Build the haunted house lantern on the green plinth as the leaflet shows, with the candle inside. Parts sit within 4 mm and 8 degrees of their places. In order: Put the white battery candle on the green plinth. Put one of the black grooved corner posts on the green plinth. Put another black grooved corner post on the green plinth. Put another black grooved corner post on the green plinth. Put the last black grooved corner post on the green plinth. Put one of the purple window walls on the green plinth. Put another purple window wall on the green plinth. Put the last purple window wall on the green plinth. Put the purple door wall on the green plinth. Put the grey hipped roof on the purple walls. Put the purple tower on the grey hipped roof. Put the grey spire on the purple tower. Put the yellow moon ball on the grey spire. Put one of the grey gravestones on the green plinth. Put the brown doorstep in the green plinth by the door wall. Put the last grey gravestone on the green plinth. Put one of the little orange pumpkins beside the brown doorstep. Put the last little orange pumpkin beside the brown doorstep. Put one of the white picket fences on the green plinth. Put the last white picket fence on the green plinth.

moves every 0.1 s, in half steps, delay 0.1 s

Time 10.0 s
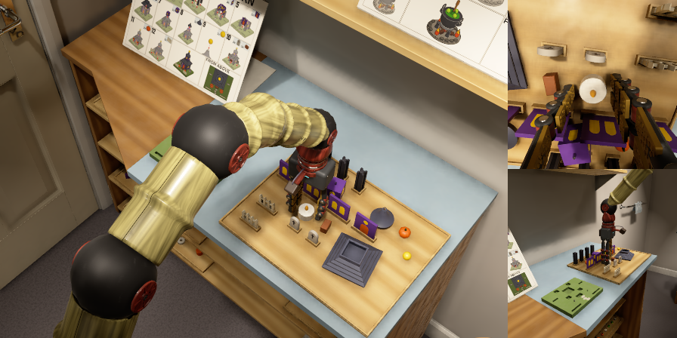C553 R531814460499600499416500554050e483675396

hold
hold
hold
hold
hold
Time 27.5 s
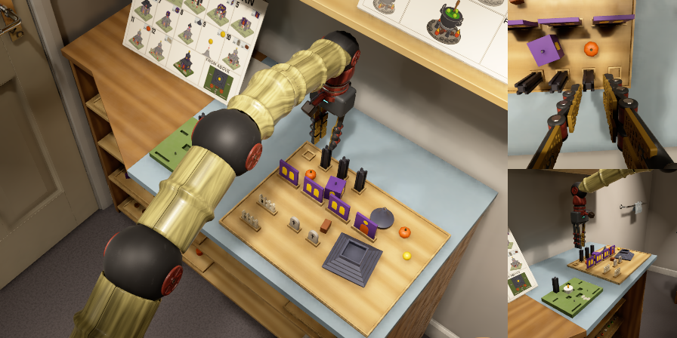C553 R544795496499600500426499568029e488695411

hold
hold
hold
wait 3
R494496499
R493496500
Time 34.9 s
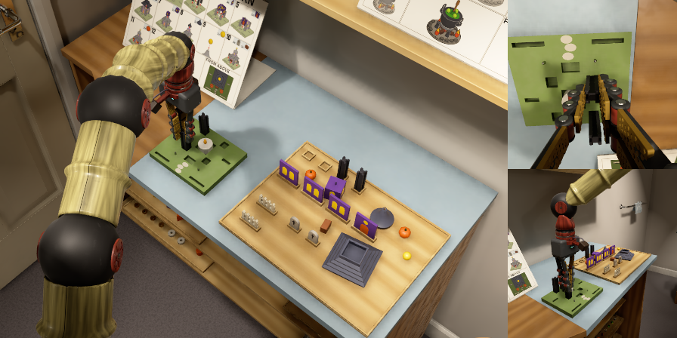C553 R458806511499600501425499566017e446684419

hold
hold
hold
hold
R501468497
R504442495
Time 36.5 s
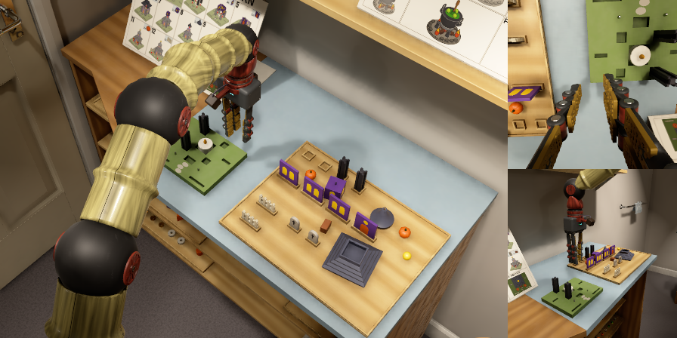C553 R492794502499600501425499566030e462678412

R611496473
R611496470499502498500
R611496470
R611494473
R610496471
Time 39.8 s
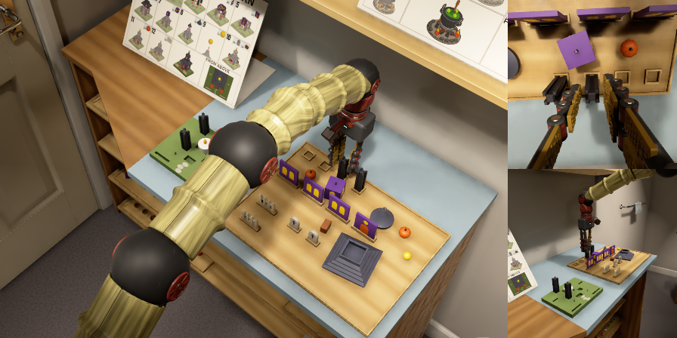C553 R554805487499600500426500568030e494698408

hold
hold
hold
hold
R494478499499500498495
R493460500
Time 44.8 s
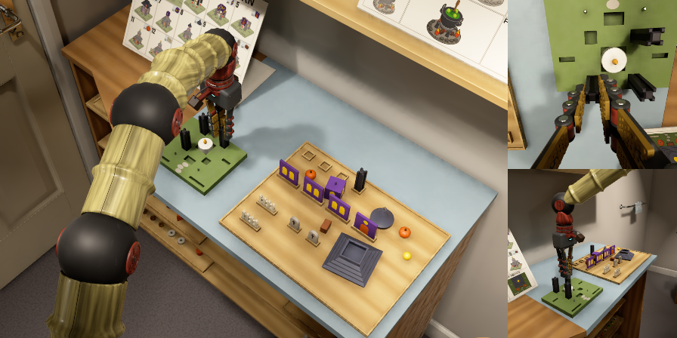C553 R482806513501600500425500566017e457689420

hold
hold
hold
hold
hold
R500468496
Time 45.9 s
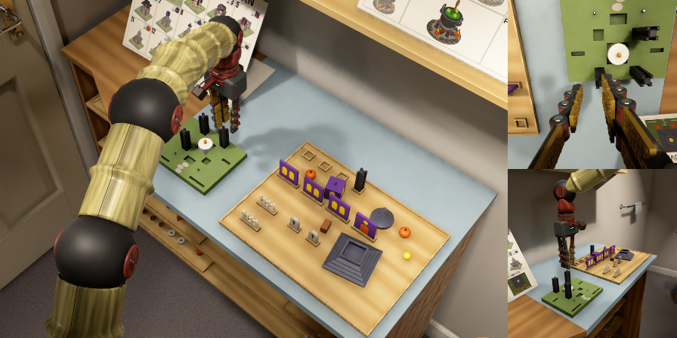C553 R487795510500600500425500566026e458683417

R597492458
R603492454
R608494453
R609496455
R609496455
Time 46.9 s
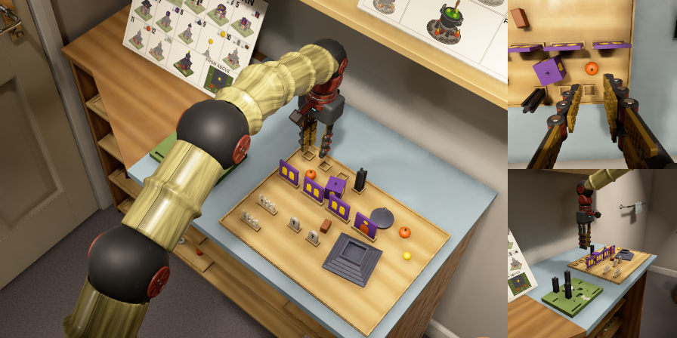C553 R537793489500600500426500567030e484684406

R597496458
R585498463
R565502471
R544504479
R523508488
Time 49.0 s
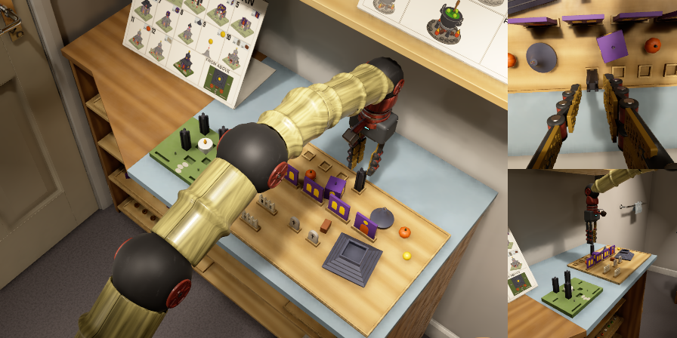C553 R564796478500600500426500568030e498693402

R497530499
R499532498
R496530498
R496520498500500500483
R497508499
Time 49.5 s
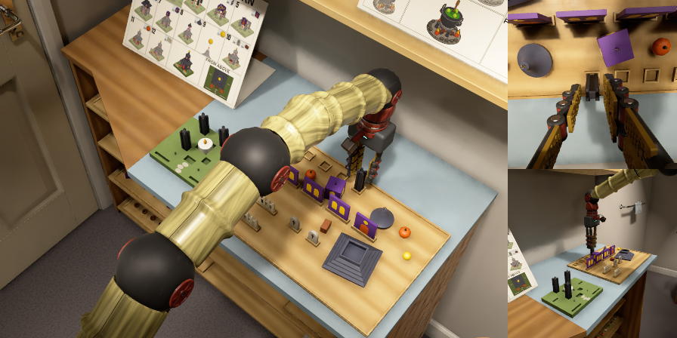C553 R564804478499600500426500568030e499697403

hold
hold
hold
hold
hold
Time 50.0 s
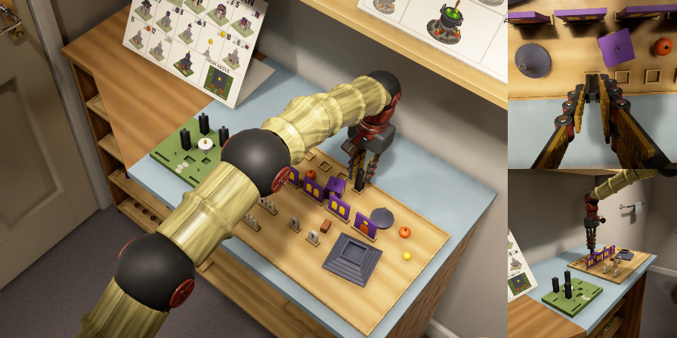C553 R564805478499600500426500568018e499698404

hold
R496496498500500500495
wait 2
R496480498
R494460499
R485434502
R469424508
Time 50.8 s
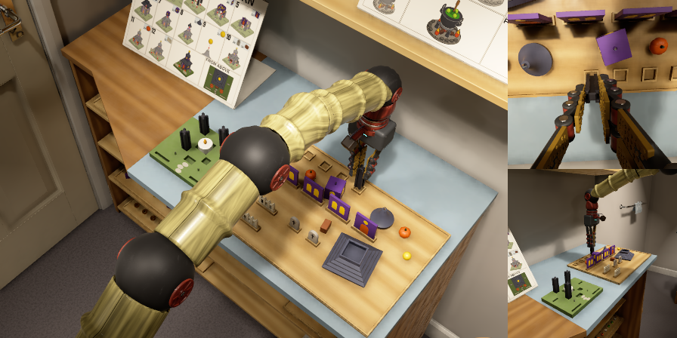C553 R564801479499600500426500568017e499696403

R445436521
R423462532
R405486541498498501500
R397500543
R392502542
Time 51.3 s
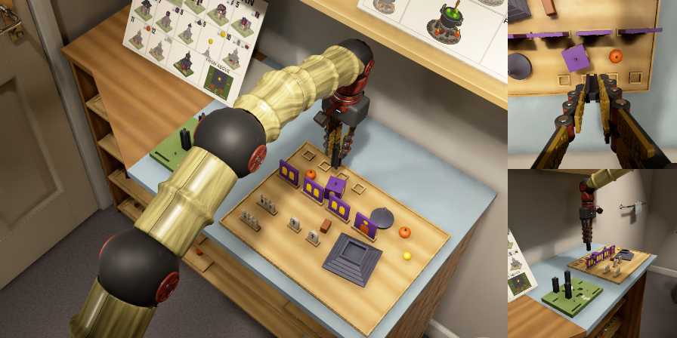C553 R547790486500600499426500567017e490687405

R390504539
R386500534502500499500
R384504530
R383502524
R384504519501498502500
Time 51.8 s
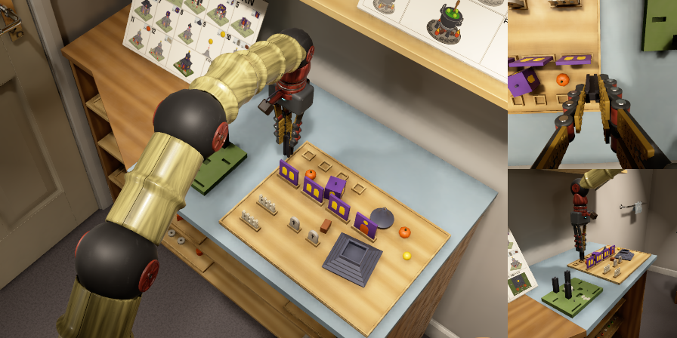C553 R518792497501600500426501567017e475681409

R384504511
R384504507
R382506501
R387504500
R399508497
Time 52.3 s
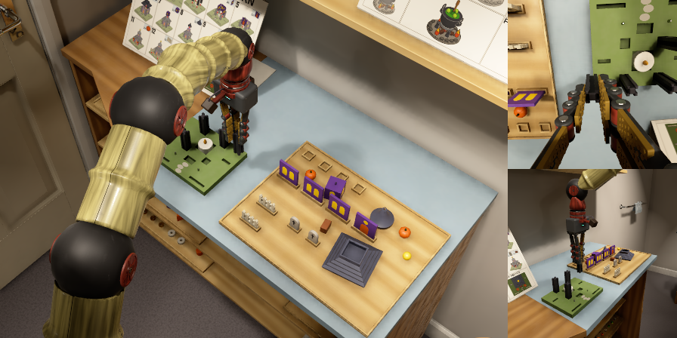C553 R491794500501600500425501566017e460676410

R416512498
R441518497
R463522497
R482522497
R492518498501498502500
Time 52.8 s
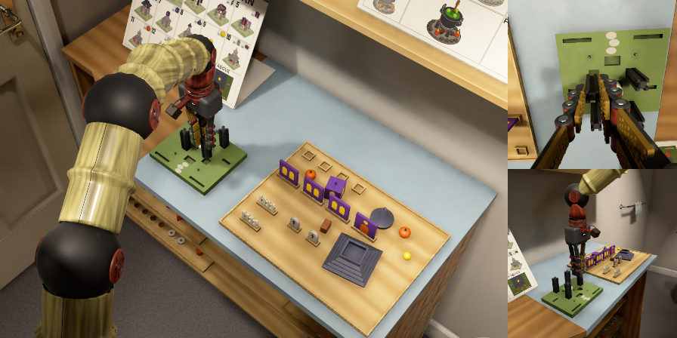C553 R471799500501600500425501566017e451675411

R496510498
hold
hold
hold
hold
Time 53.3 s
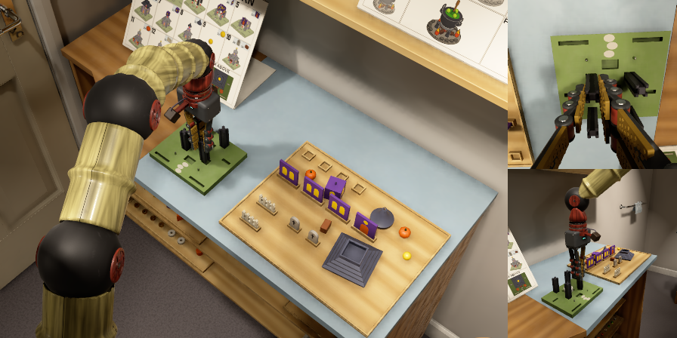C553 R470802500500600500425500566017e451676412

hold
R503496498
R505498497
R505498497
hold
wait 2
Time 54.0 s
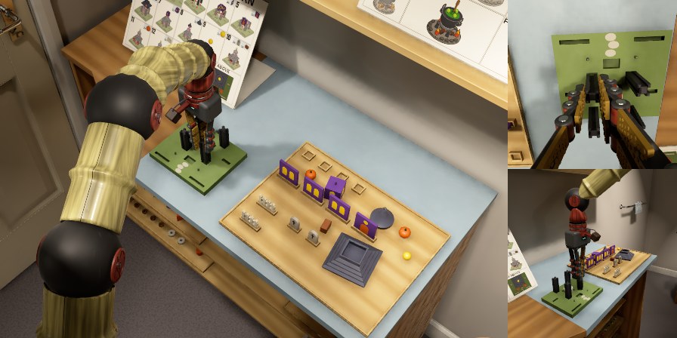C553 R471802500500600500425500566017e451676412

R501498497
R501502497
R501506497
R501508497
R501508497
R501506497
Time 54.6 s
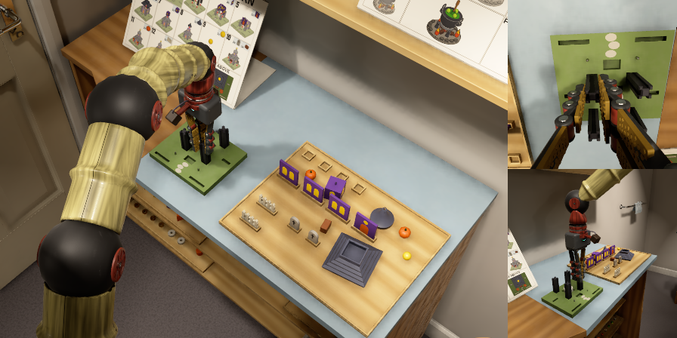C553 R471804500500600500425500566017e451677413

R501504497
hold
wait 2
R502496496500500500510
R501496497500500500509
R501496497
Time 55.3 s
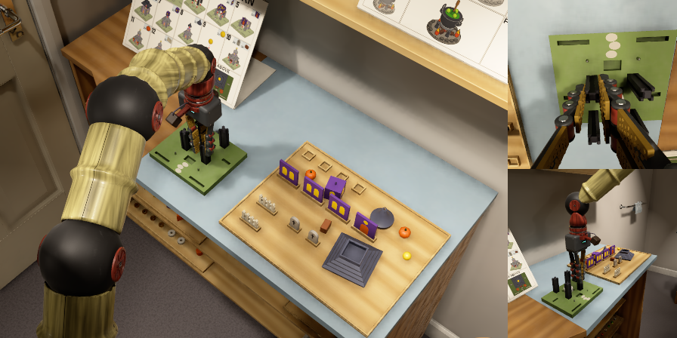C553 R471805500500600500425500566017e451678413

hold
hold
hold
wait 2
R501468497
R504442495501502502500
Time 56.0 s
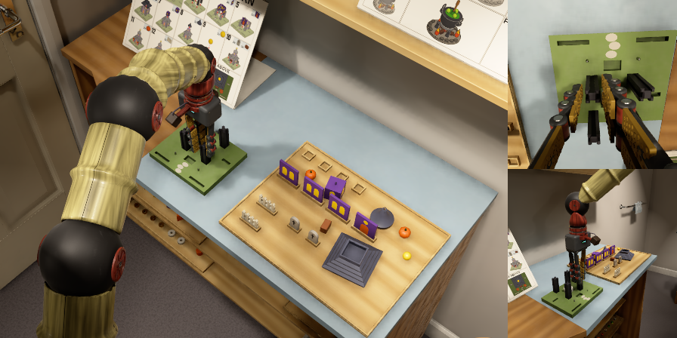C553 R471805500500600500425500566026e451678413

R515436493501512502500
R529458486500524500491
R548478486500540500500
R562488482498554501500
R569496478498562501500
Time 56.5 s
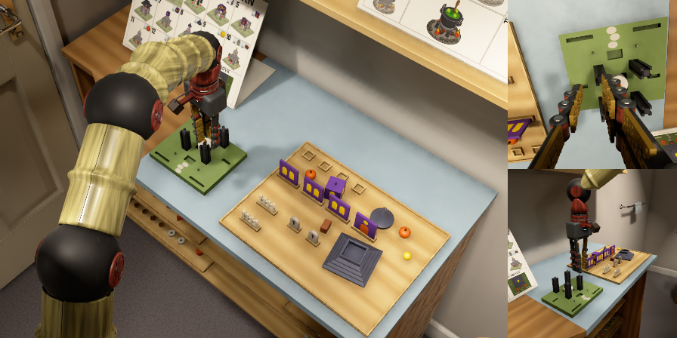C553 R476795498500600501436499577026e453672409

R573498477500564500500
R573498477500564500500
R572498476500564500500
R572500476500564500500
R573500477500564500500
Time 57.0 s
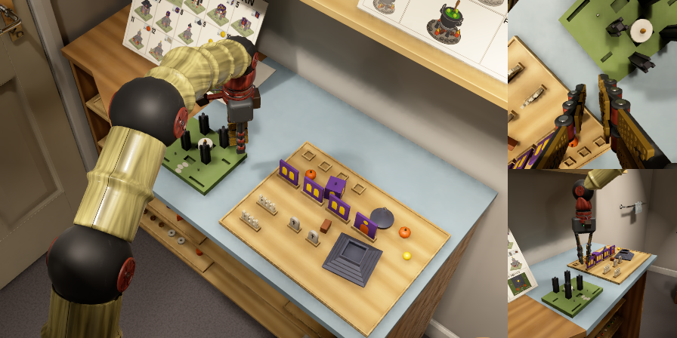C553 R494795493499600500488500599017e462673407

R573500477500564500500
R572502479500564500500
R569504478500560500500
R563504479499556498500
R550504482499546498500
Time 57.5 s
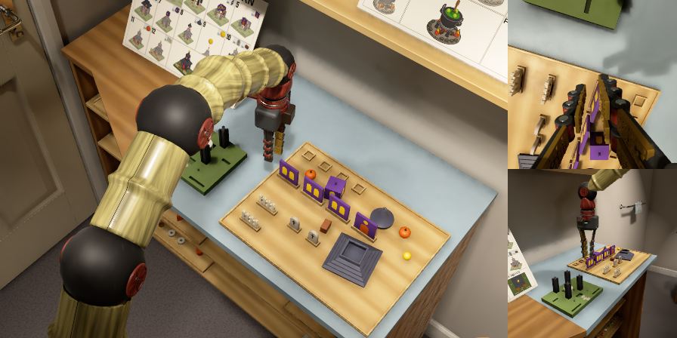C553 R512796488499600500544500590017e471675405

R536506487502534499500
R521510492502522499500
R511510495500512500500
R505504497499506498500
hold
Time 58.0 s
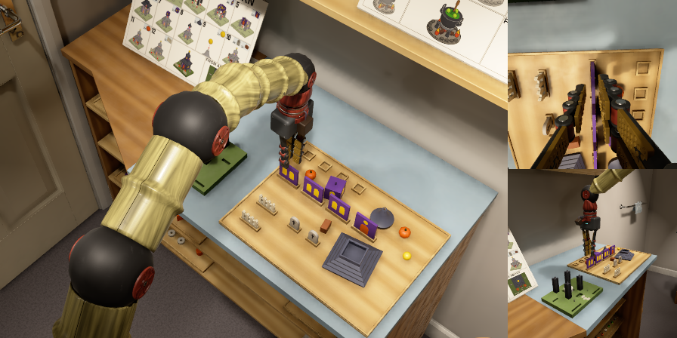C553 R521799485499600500567500574017e476678404

hold
hold
hold
hold
R497498499
hold
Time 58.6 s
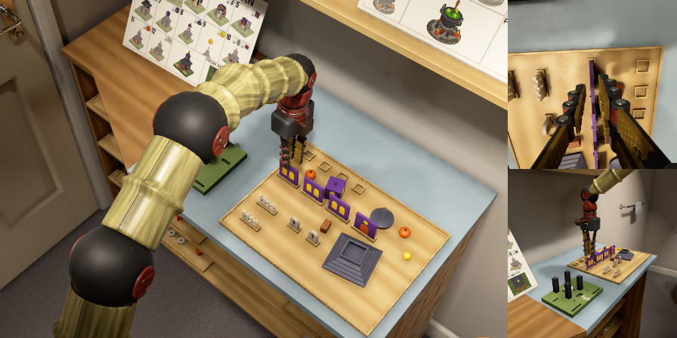C553 R522799485500600500568500574017e476678404

R496496498
hold
hold
hold
R500506500
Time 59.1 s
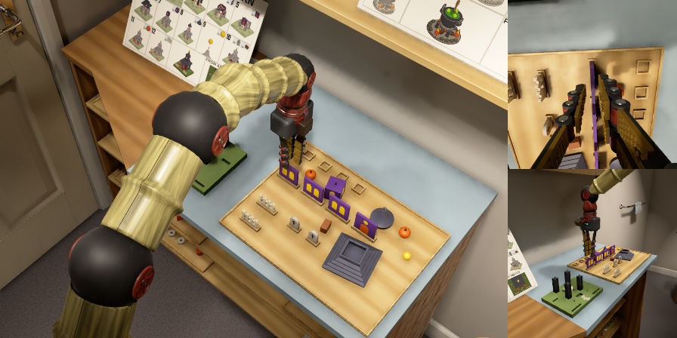C553 R521799485500600500568500574017e476678404

R500514500498500501500
R501522497
R501524497
R499522498
R499514498502500499483
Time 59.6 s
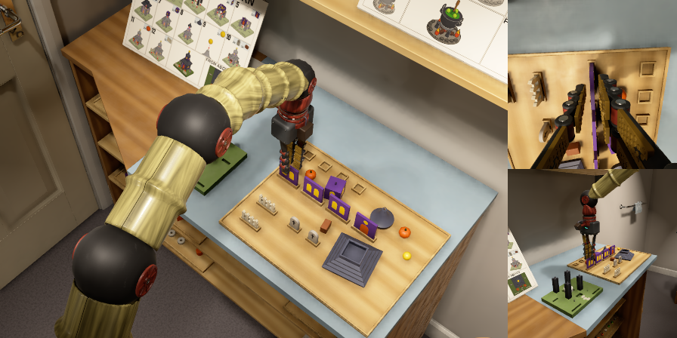C553 R522804485500600499568501574017e477681406

R499508498
R498502497500500500500
hold
hold
hold
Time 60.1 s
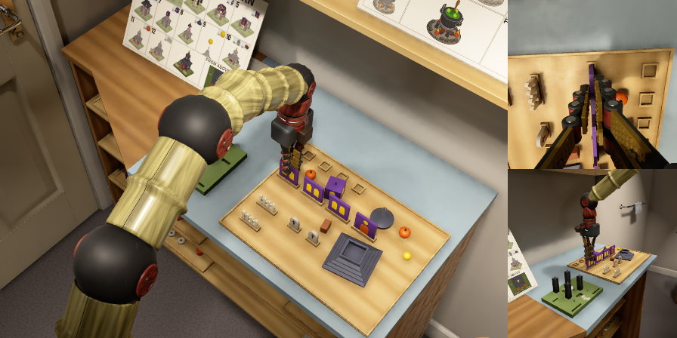C553 R522806485500600499568501574005e477682407

hold
hold
R499482498
R497466499500498500500
R484450505500488500500
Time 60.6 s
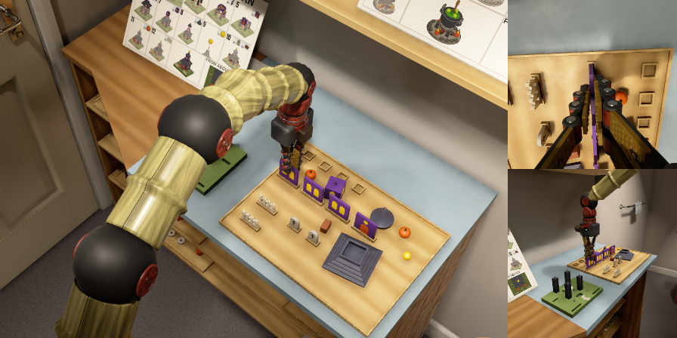C553 R522805485500600499568501574004e477682406

R468446513500478500500
R448448526500462500500
R433456533500450500500
R423464539500442500500
R420468541500440500500
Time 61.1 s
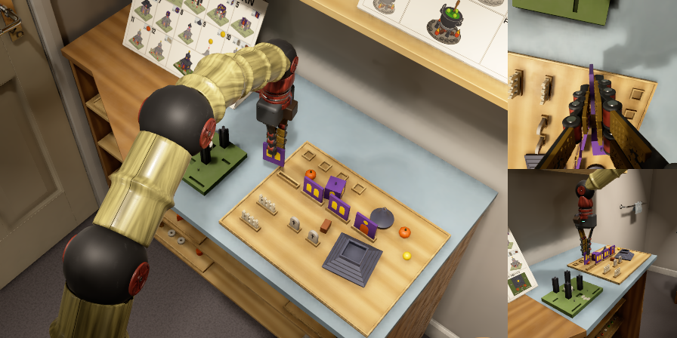C553 R511793491500600499543501591004e471676406

R420470541500438500500
R420468541501438502500
R420468538501438502500
R420468538501438502500
R421470540501438502500
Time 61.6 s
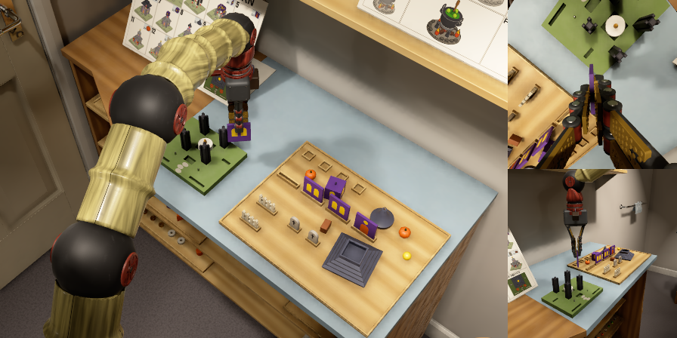C553 R490786503500600499488501599004e460675410

R421470540501438502500
R423474539500440500500
R426478537502442499500
R437490531503450501500
R451502524501460502500
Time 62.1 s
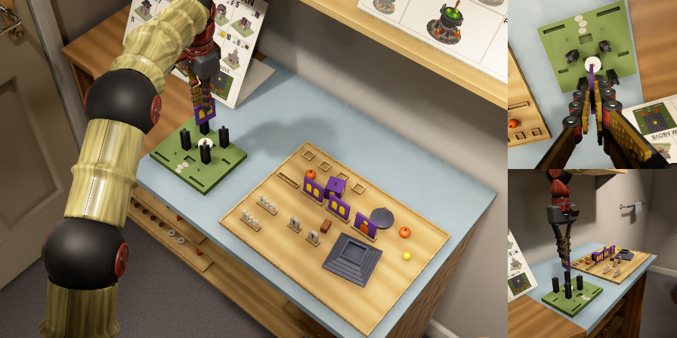C553 R470780514501600500439501579004e451677415

R469516515501472502500
R480524510501482502500
R490526504
R497520499
R500510496502500499500
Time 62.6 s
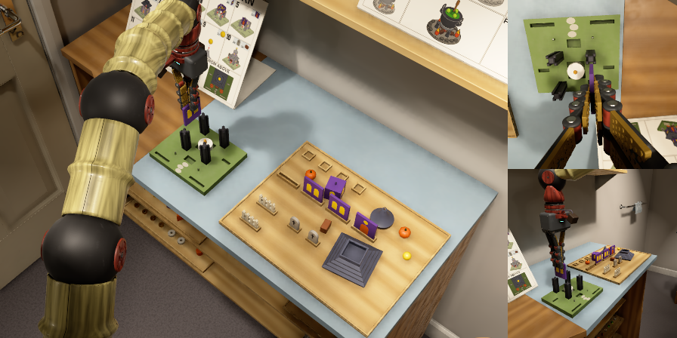C553 R463786518500600500425500566004e447681419

hold
hold
hold
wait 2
R505496497
hold
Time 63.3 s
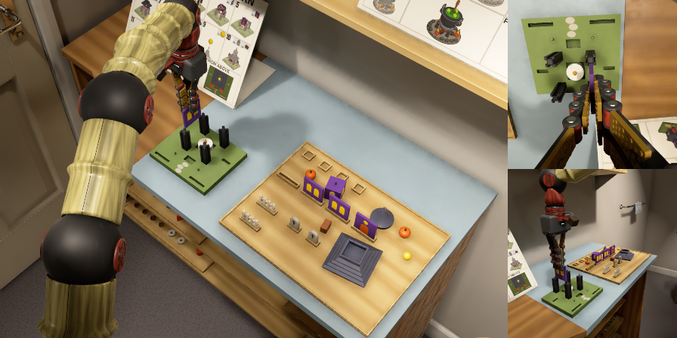C553 R463787518500600500425500566004e447681419

hold
hold
R501498497
R501502497
R502506496500498500500
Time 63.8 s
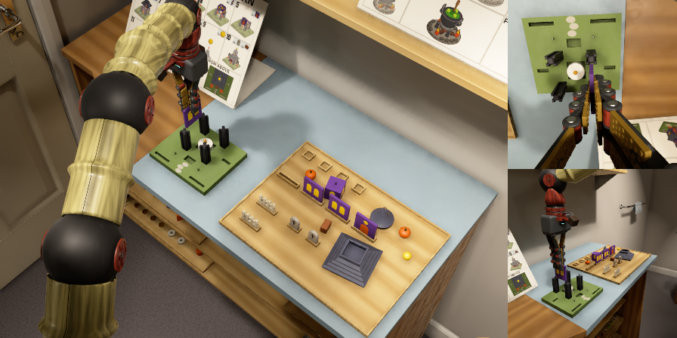C553 R464787518500600500425500566004e447681419

R502508496
R502508499
R501508497
R501506497
R502506496
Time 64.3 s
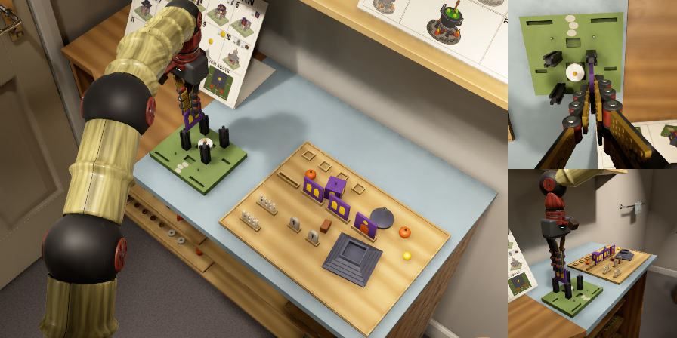C553 R464790518500600500425500566004e447683420

R502506496
R502508496
R501508497
R501508497
R501506497
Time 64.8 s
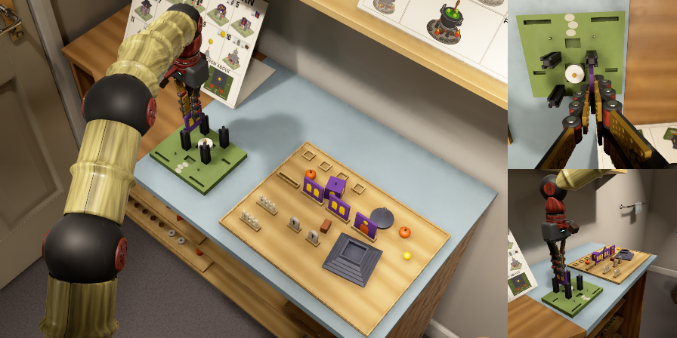C553 R464793518500600500425500566004e448684420

R501506497
R502506496
R502508496
R502508496
R501508497498500501500
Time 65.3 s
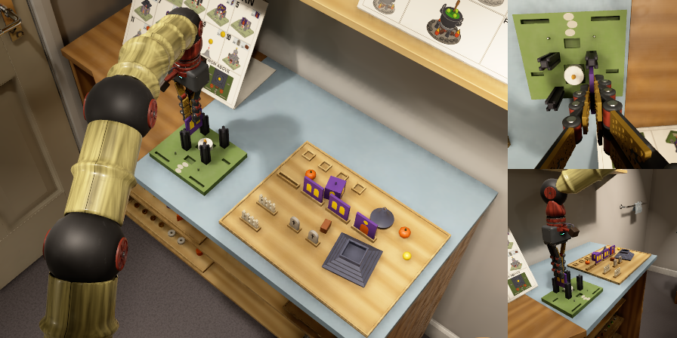C553 R464796518500600500425500566004e448685421

R501508497
R501508497
R501508494
R501506494
R501506497
